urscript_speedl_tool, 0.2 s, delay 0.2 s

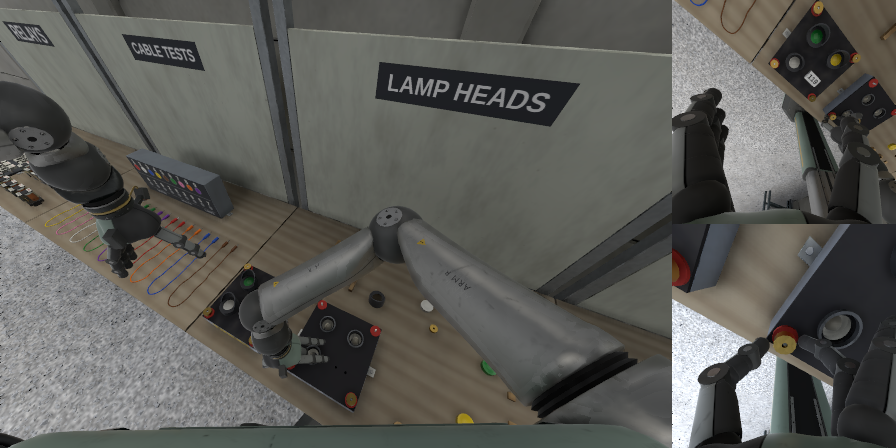R -130 718 153, 0 100 0, 97 0 24, 32, tips 0 -26 145, 23 101 131, 0 24 147, -23 102 129. L -382 411 286, 0 100 -1, 98 0 18, 126, tips 0 76 145, 23 -74 147, 0 -74 147, -23 -74 147. Base. Camera 801, 0 73 69, 100 0 0

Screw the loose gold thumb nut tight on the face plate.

speedl(in_tool([0.002, -0.001, -0.001, 0.00, 0.00, -2.10]), a=5) # right
rq_move(190) # right
set_thumb([0.000, 0.000, 0.000]) # right
set_index([0.000, 0.000, 0.000]) # right
set_middle([0.000, 0.000, 0.000]) # right
set_ring([0.000, 0.000, 0.000]) # right
speedl(in_tool([0.000, 0.000, 0.000, 0.00, 0.00, 0.00]), a=5) # left
rq_move(0) # left
set_thumb([0.000, 0.000, 0.000]) # left
set_index([0.000, 0.000, 0.000]) # left
set_middle([0.000, 0.000, 0.000]) # left
set_ring([0.000, 0.000, 0.000]) # left
set_base([0.000, 0.000, 0.00])
